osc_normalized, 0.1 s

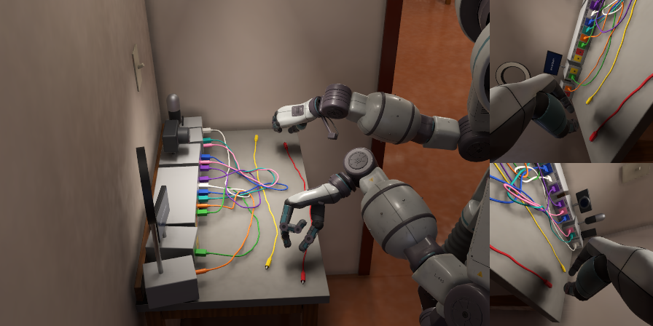R 569 -349 81, 26 -59 -76, 96 23 15, 7, tips 21 38 153, 24 78 154, 9 54 93. L 461 196 83, 14 64 -76, -98 0 -18, 7, tips 21 -39 153, 24 -78 154, 8 -54 93. Base. Camera 327 1274 1084, 19 -80 -57, -98 -21 -4

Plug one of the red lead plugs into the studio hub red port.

[-0.011, 0.002, -0.004, -0.002, -0.001, -0.012, 0.87, 0.000, 0.000, 0.000, 0.000, 0.000, 0.000, 0.000, 0.000, 0.000, -0.043, 0.050, -0.010, -0.004, 0.008, 0.048, 0.89, 0.000, 0.000, 0.000, 0.000, 0.000, 0.000, 0.000, 0.000, 0.000, 0.000, 0.000, 0.000]
